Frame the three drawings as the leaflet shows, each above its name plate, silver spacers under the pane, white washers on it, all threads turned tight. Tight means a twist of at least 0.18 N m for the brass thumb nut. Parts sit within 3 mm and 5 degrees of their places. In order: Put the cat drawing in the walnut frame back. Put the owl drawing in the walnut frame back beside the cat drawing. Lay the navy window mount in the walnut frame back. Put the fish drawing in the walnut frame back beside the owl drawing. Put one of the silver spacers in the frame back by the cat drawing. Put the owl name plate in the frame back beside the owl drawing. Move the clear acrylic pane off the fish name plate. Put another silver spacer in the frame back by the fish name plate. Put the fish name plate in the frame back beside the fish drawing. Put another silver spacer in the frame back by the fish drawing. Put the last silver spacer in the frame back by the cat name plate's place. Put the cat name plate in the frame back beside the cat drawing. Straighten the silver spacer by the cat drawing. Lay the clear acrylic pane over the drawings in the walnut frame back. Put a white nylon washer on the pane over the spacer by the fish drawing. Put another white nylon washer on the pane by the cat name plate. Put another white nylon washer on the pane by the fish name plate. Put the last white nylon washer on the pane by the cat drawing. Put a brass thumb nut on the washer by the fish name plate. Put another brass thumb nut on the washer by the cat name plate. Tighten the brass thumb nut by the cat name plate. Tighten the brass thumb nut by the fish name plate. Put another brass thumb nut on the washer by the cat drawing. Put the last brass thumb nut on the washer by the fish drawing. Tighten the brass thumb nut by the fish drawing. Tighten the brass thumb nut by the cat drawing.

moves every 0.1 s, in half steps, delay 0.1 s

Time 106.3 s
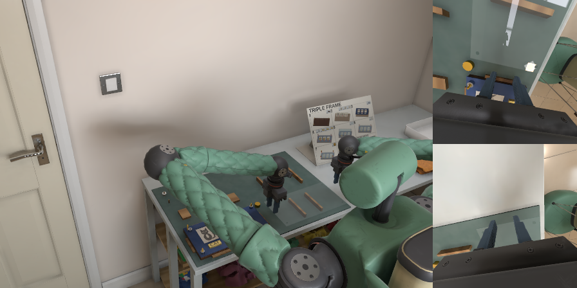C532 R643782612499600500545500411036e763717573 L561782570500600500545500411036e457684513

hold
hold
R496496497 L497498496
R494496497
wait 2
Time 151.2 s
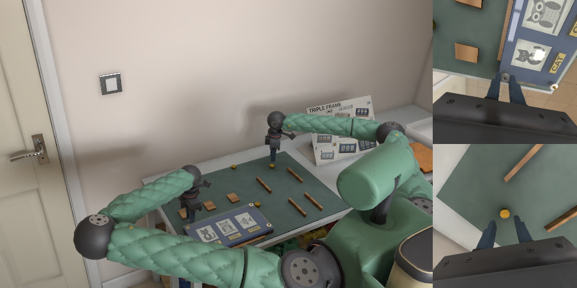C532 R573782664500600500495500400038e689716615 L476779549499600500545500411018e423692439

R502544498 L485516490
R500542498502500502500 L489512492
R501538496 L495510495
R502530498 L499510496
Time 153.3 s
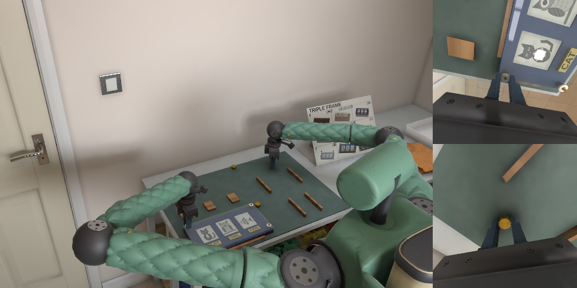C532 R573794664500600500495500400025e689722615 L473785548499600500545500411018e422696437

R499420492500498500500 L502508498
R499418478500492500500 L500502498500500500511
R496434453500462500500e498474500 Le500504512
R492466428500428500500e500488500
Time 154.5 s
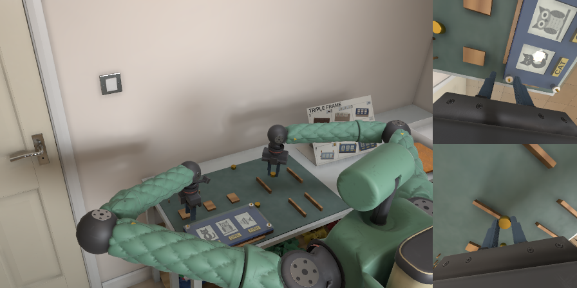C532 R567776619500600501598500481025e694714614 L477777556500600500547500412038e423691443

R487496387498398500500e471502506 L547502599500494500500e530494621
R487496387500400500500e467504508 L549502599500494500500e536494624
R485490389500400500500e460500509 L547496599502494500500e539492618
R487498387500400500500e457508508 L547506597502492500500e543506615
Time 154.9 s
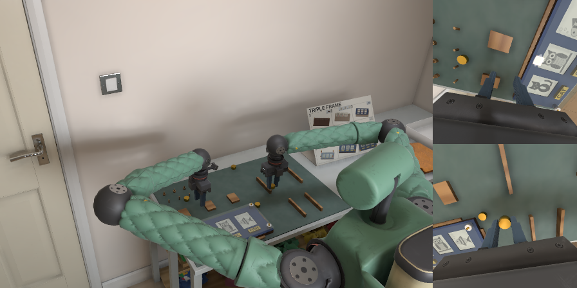C532 R563775596500600501586500551025e689713615 L486778577500600499551499414038e429688466

R487494387498398500500e451506507 L547502601502492500500e548508611
R487494389498400500500e446504509 L547500601502494500500e552510610
R486494393500404500500e442504508 L547502597500494500500e554516606
R486494393500406500500e437504506 L547500599500494500500e559518605
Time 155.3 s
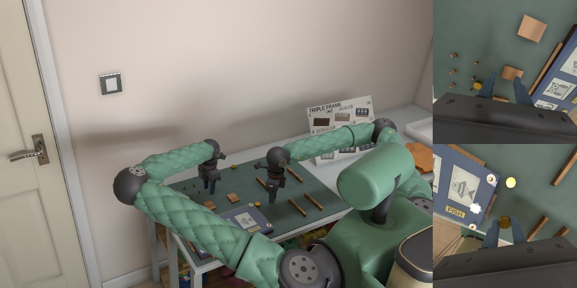C532 R561775573500600500530500595025e680713616 L495779599500600500555500417038e438688487

R490494410500420500500e443506504 L545500597502494500500e561522599
R492494426500434500500e451506503 L547502599502494500500e566524598
R493496447500452500500e464506501 L547502599502492500500e570526596
R495496461498466500500 L547502601502492500500e574532595
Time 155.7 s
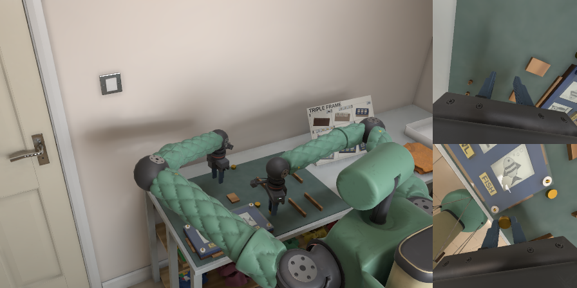C532 R558774556500600501476499597025e668712617 L505780619500600499559499419038e450690507

R498498482498484500500 L545502597502494502500e578534591
R499496492 L547500599502494500500e585534590
L545500597502494500500e589540589
L543500599502494500500e595542586
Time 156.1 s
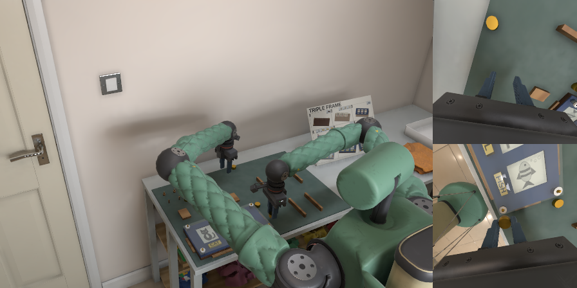C532 R558774552500600500466500594025e664712617 L514781640500600499563499422038e465694524

L541500588502494500500e593544577
L534500575502494500500e589542571
L525498556
L517498539502498502500
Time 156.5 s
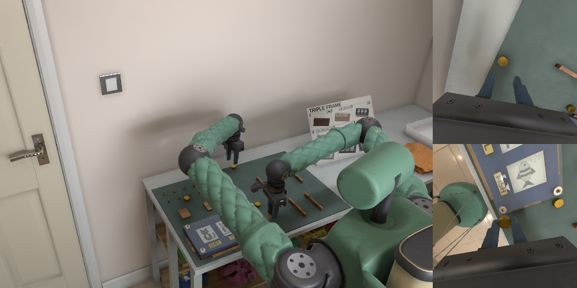C532 R558774552500600500466500594025e664712617 L523782658500600499566499425038e483699538

L508498517
L501496504
hold
hold
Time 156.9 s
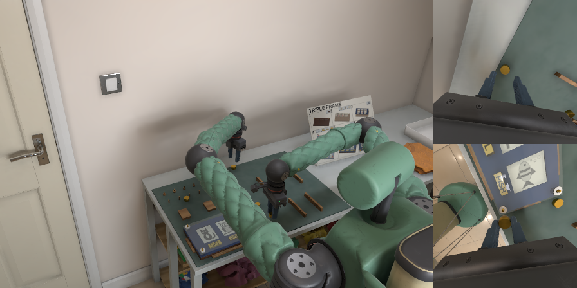C532 R558774552500600500466500594025e664712617 L524782662500600500567500425038e488701542

hold
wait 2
R499498496 L499498496
R497498496 L495498495
hold
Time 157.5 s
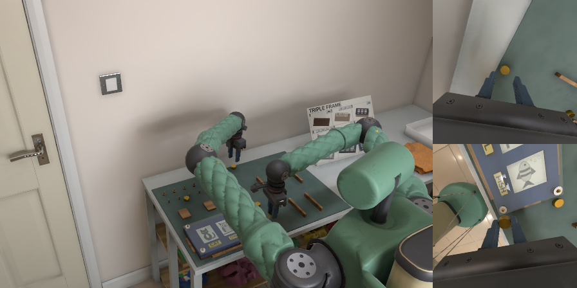C532 R558774552500600500466500594025e664712617 L524782662499600500566500425038e488701542

hold
hold
L501514496
L499532496
L499544496
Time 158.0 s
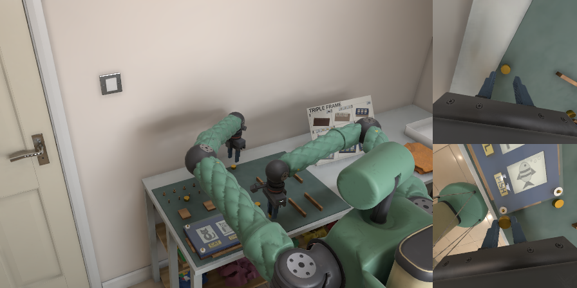C532 R558774552500600500466500594025e664712617 L524783662499600500566500425038e488702542

L498542498e517542512
L501536496e518534513
L501526496
hold
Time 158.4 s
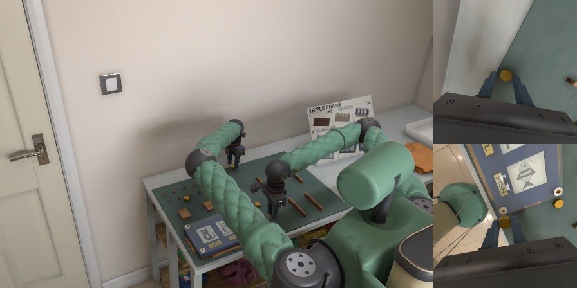C532 R557775552500600500466500594025e664712617 L524792662500600500566500425038e488707543

L500502498
hold
L499498496500500498481
hold
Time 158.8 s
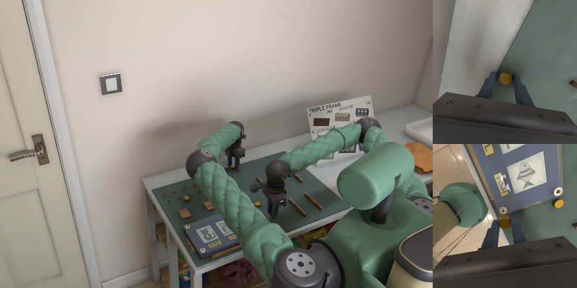C532 R558774552500600500466500594025e664712617 L524794662499600500566500425038e489708543

hold
hold
hold
L500496498500500500491
hold
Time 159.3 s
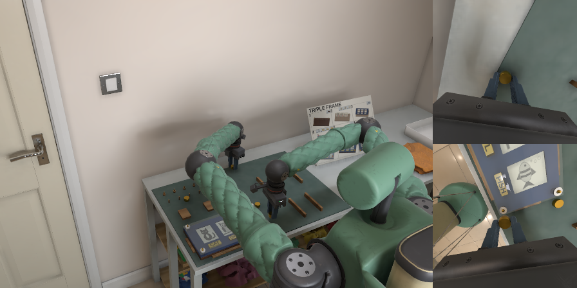C532 R558774552500600500466500594025e664712617 L524794662500600500567500425025e488708543

hold
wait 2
R485504490 L501472496
R474512484 L501446496
R472516482 L497422492e506474501
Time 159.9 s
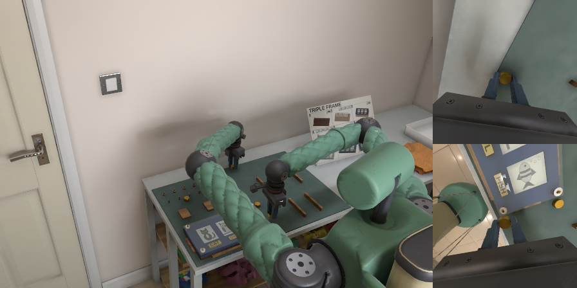C532 R557775552500600500466500594025e662713617 L524793662500600500567500425025e488707543

R478512485 L495418479500494500500e497464494
R487506490 L487432450500472500500e467460473
L479464418500450500500e441470458
L473484401500438500500e429472444
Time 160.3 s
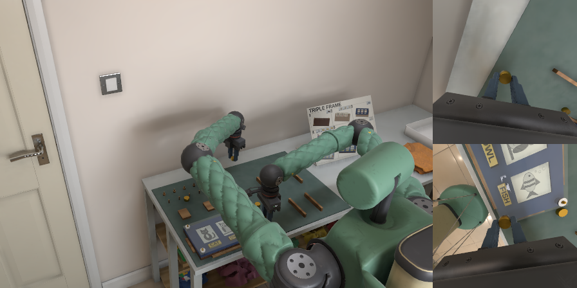C532 R552778549500600500466500594025e656714617 L523778657500600500572500431025e483697538

L470494391500434500500e428470438
L471498389498436498500e434474439
L471500387498434498500e436476435
R498498498502500500500 L473498389498436500500e442478436
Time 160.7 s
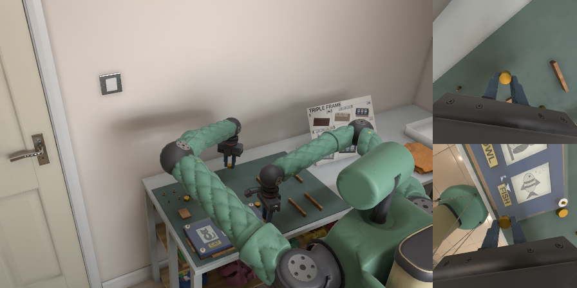C532 R552778549500600500466500594025e657715617 L517777636500600501595500469025e467687524

L473498389498436500500e446476434
L473498389500436500500e449478433
L473500389500436500500e453480433
L471498387498434500500e455480429
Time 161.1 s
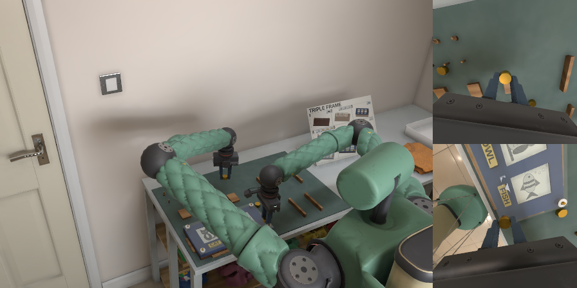C532 R552778549500600500466500594025e656714617 L511777614500600501599500514025e455679508

L473498389498434500500e457480428
L472500391498436500500e459486428
R502496498 L472498391500436500500e464482426
L473500389500436500500e453508417
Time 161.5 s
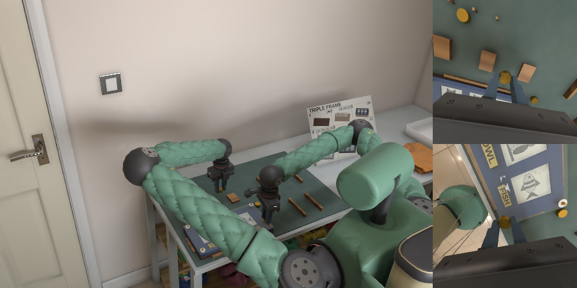C532 R552778549500600500466500594025e656714617 L506777591500600500582500557025e445673491

L475498390498436500500e447530414
L475500390498436500500e450534410
L475498390498436500500e448544404
L476498392500436500500e455544403
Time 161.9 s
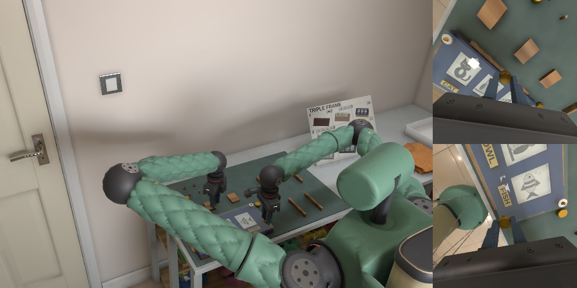C532 R552778549500600500466500594025e656715617 L500777568500600500547500588025e435675470

L474498392500434500500e461536398
L474498392500436500500e464548392
L476498392498438500500e468552391
L474498392498436500500
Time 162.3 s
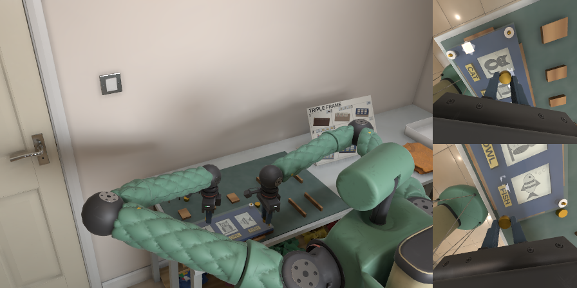C532 R552778549500600500466500594025e656715617 L494778546500600501503499600025e426683447

L474498394498436500500
L479498404498442500500e485558389
L481498417498450502500e491558404
L486498438500462502500
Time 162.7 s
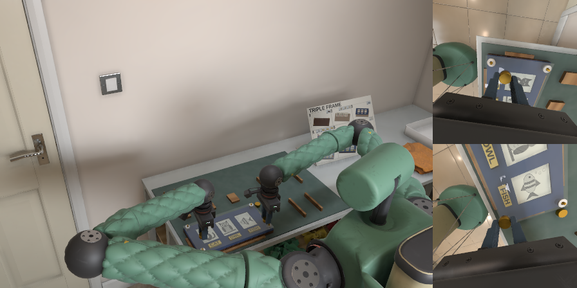C532 R552778549500600500466500594025e657715617 L489778524501600500460500592025e422694421

L492498457500474500500
L497498477
L499498492498496500500
hold
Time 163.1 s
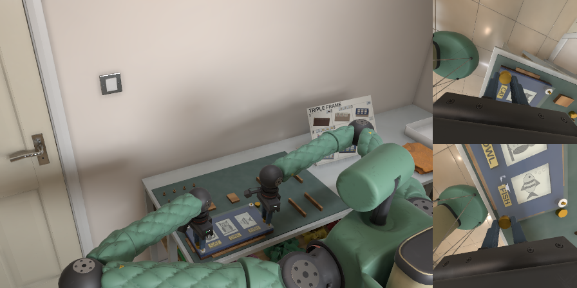C532 R552778549500600500466500594025e657715617 L486778514500600500442500582025e422700408

hold
hold
hold
hold
L504496501
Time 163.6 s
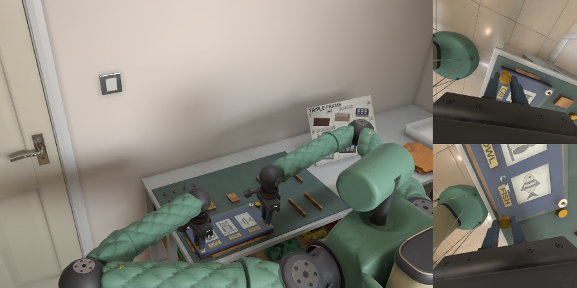C532 R552778549500600500466500594025e657715617 L486778514500600500442500581025e422700408

R506496501 L506496501
L506496501
R504498501
hold
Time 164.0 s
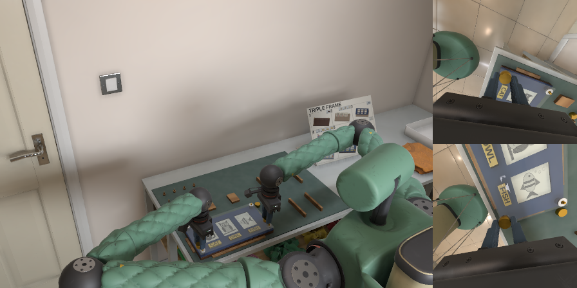C532 R552778549500600500466500594025e657715617 L486778515500600500442500581025e422700409

hold
hold
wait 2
R510504503 L509504505
R517512506 L517512510
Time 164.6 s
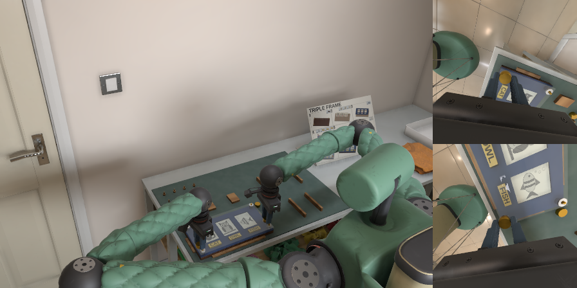C532 R552778549500600500466500594025e657715617 L486778515500600500442500581025e422700409

R521516507 L518514513
R519512507 L517510510
R512510504 L509510505
R506510501 L506510501
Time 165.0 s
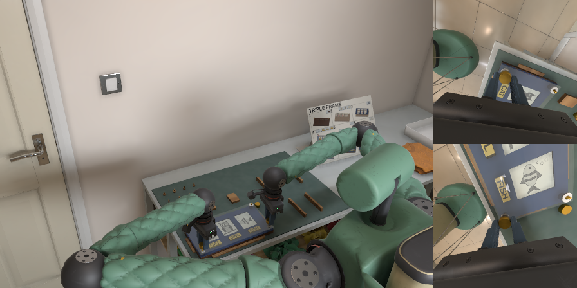C532 R556782551500600500466500594025e661717617 L490781517500600500442501581025e421699414

R502510498 L502510498
R500508498 L502508498
R502504500 L502504500
R502500500
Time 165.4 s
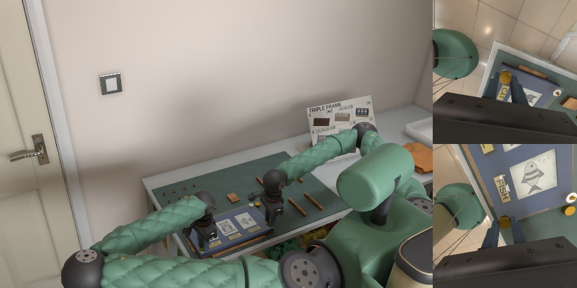C532 R556784551500600500466500594025e662718617 L490784517500600500442500581025e421700415

hold
hold
R502498500500544500500 L502498500502544500500e501496508
R502498500500588500500 L502498500502590500500
R502498500500608502500e500510500 L502498500500610500500e499498508
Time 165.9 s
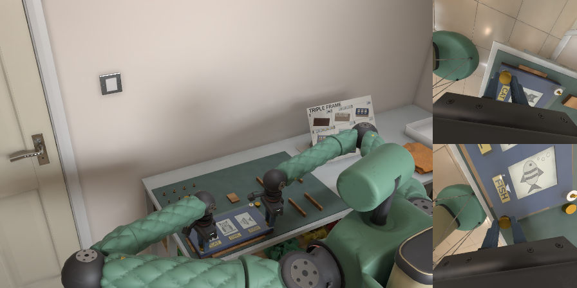C532 R556784551500600500477500597025e662719617 L490784517500600500451500587025e421700416

R502498500500610502500 L502498502500612500500
R502498500500614500500 L502498502502614500500e501498508
R502498500500612500500 L502498502502614500500
R502498498500612502500e500512500 L502498502502614500500e501498508
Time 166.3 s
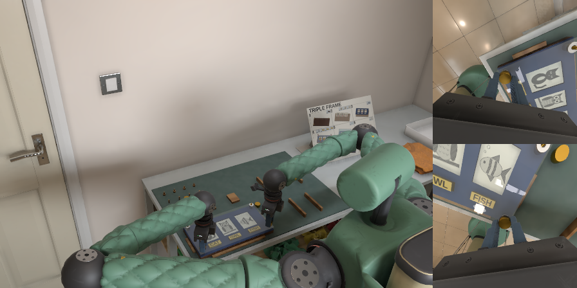C532 R556784551500600500552500585025e662721617 L490784517500600500527500596025e421699416

R502498498500612502500 L504498503502614500500
R502498500500610502500 L503498504502614500500e499498508
R502498500500612502500 L505498505500614498500
R502498498500612502500e498512500 L505498505500614498500e500498512
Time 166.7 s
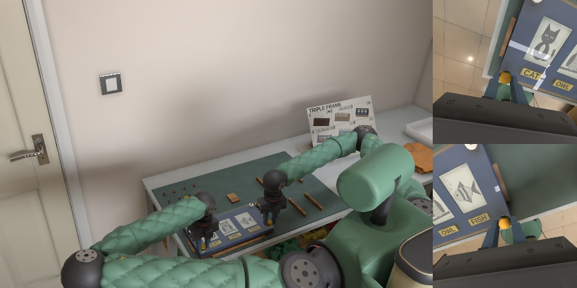C532 R556784551500600500597500522025e662723617 L489784516500600500588501547025e421699415

R502498498500612502500 L505498505502616498500
R502498498500612502500 L507498505502616498500e501500510
R502498498500610502500 L507498505502612498500e499498508
R502498498500612502500 L509498505502614498500e499498508
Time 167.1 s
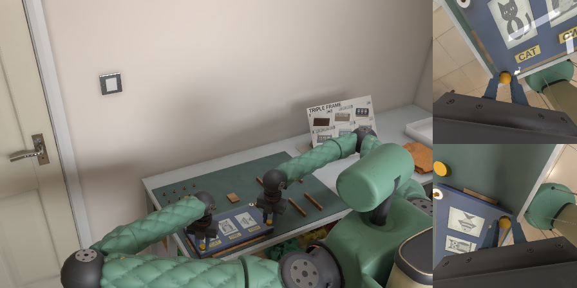C532 R556784551500600501584500446025e662725617 L489784516499600499595500469025e421699416

R502498498500612502500 L510498503503614496500e499502504
R502498498500612502500 L512498504503614496500e499502504
R504498499500612502500 L510498501502614498500e501502508
R504498499500610500500 L510498501500614498500e499502508
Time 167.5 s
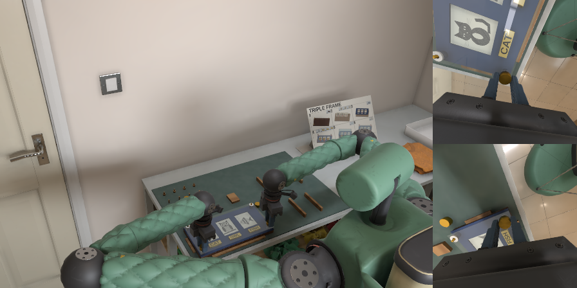C532 R556784551500600500519500402025e663727617 L489784517499600500543500410025e421698416

R504498499500610500500 L510498501500612498500e499502508
R503498496500610500500 L510498501500612498500e499502508
R503498496498610500500 L508498501500614498500e499500506
R503498496498610500500 L508498499500614498500e501500508
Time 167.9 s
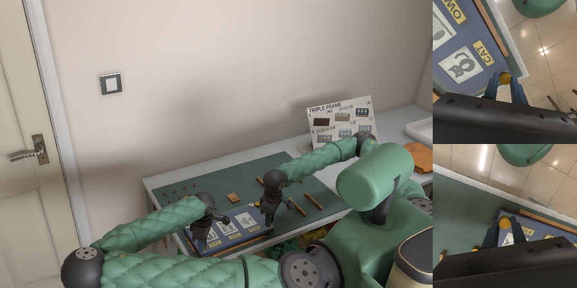C532 R556784551500600501443500418025e663730617 L489784517499600500465499406025e421698416

R503498496500610500500 L508498499500612498500e501502508
R503498496500612502500 L508498499500614498500e499500506
R503498496500610502500 L508498499498612498500e499502510
R503500496498610500500 L508498499498612498500e499500510
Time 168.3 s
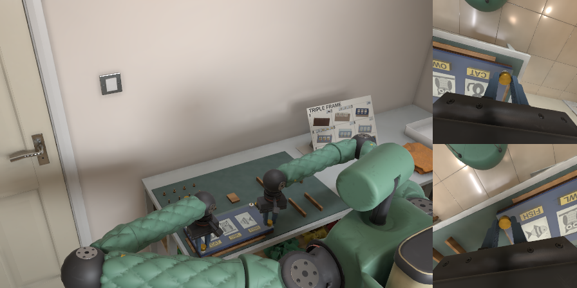C532 R556784551500600501401500484025e663733617 L489784517499600500408499461025e421698416

R503500496498612502500 L506498499500614498500e501500508
R503500496498592502500 L506498499500594498500
R501498496500550500500 L506498499500550498500
R501500496500496500510 L506498499500498498510
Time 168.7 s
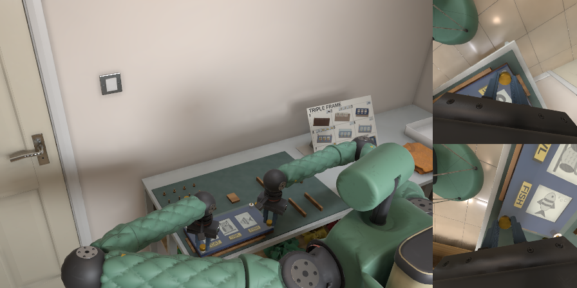C532 R556784551500600500417499555025e663736616 L489784517499600500406499534025e421698416

R501500496498440500507e498490502 L506498499500442498507
R501498496498402500500 L506498499500404498500
R502496500500388500500 L502498500500388500500e500498512
R502498500500388500500 L502498500500388500500
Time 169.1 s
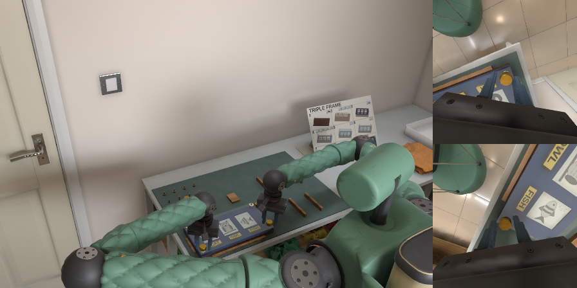C532 R556785551500600500404500527033e663734616 L490784517500600500400500504032e421698416

R502498500500388500500 L502496500500390500500e499498508
R502498498500388500500 L502496498500388500500
R502496498500388502500 L502498498500388500500e501500510
R502498498500390502500e498488500 L502498498500390500500
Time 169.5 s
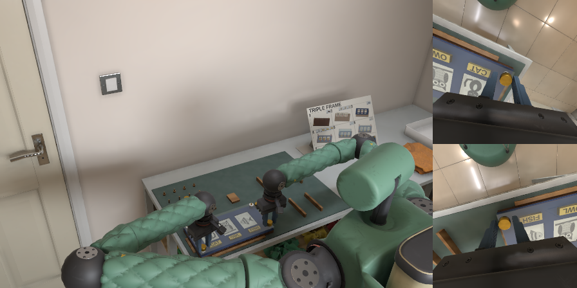C532 R556785551500600500414500449032e662731617 L490784517500600500428500430032e421698416

R502498500500388500500 L502496500500388500500
R502496500500388500500 L502496500500386500500e499502508
R502498498500386500500 L502498498500386500500
R502498498500388500500 L502498498500388500500e499498506
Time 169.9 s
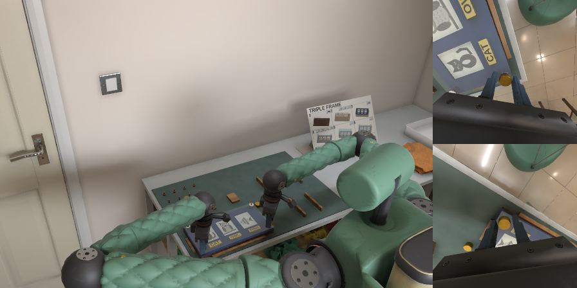C532 R556785551500600500477500403032e662729617 L490785517500600500500500400032e421699416

R502498498500386500500 L502498498500386500500
R502496500500388500500e500486502 L502496500500390500500
R502496500500388500500 L502496498500388500500e501500510
R502496500500386500500 L502496498500386500500
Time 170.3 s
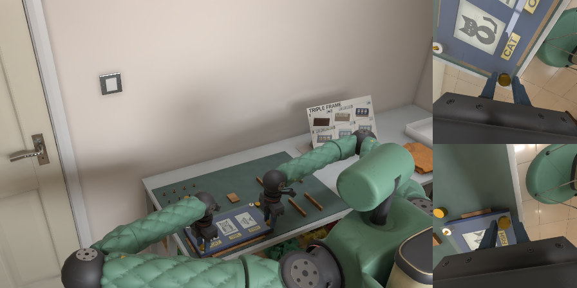C532 R556785551500600500554500416032e662726617 L490785517500600500572500430032e421699416

R502498498500386500500 L502496498500386500500e501500510
R502500498500386502500 L502498500500386500500
R502498500500388502500 L502496500500388500500e501500510
R504498501500388500500 L502498498500388500500
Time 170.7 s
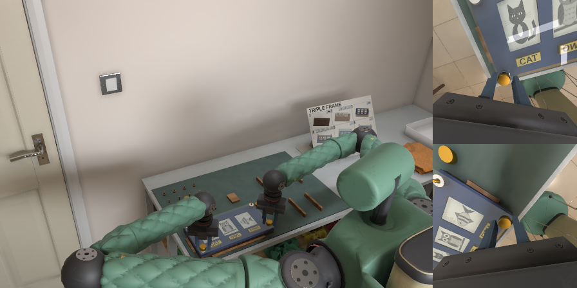C532 R556785551500600500598500481032e662724617 L490784517500600500600500504032e421699416

R502496498500388500500e496488501 L502496500500388500500e499500508
R502496498500388500500 L502498500500388500500
R502498500502388500500 L502496498500388500500e499498506
R502500500502388500500 L502498498500388500500
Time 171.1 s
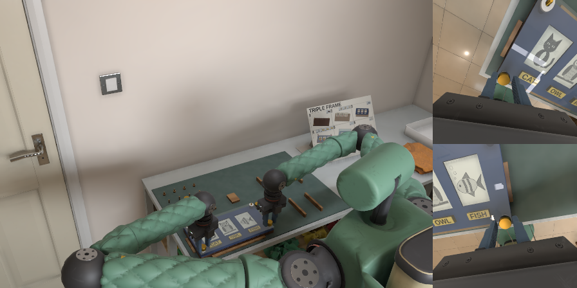C532 R556784551500600500582500558032e662721617 L489785517500600500567500575032e421699416

R502498498500388500500 L502496498500388500500e501500508
R502496498500388500500 L502496500500386500500
R502496500500388500500 L502496500500388500500e501500510
R502496500500390500500 L502498498500390500500
